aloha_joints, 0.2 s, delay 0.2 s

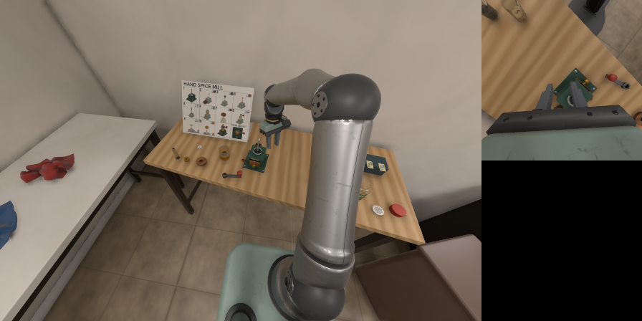R joints -4 33 13 90 -12 70 -18, 550 94 159, -17 -13 -98, -62 78 1, 34. Torso joints 550. Base. Head 9 51. Camera 7 162 695, 62 9 -78, 15 -99 0
[-0.065, 0.584, 0.220, 1.565, -0.214, 1.215, -0.315, 0.31, 0.550, 0.000, 0.000, 0.000, 0.152, 0.896]

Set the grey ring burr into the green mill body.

[-0.044, 0.772, 0.083, 1.187, 0.040, 1.617, 0.211, 0.36, 0.550, 0.000, 0.000, 0.000, 0.152, 0.895]
